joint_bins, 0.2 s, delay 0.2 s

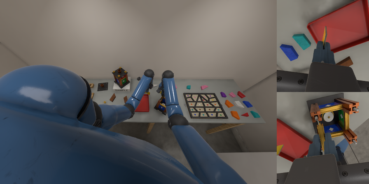R joints -31 42 60 -5 -105 35, 582 63 202, -1 -10 -99, -9 -99 10, 11. L joints 1 22 87 0 -109 -96, 565 218 166, 0 0 -100, -100 10 0, 2. Torso joints 777. Base. Camera 94 30 891, 48 29 -83, 51 -86 0

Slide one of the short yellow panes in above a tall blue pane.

129 128 128 128 128 127 0 127 129 127 128 128 129 0 128 128 128 128
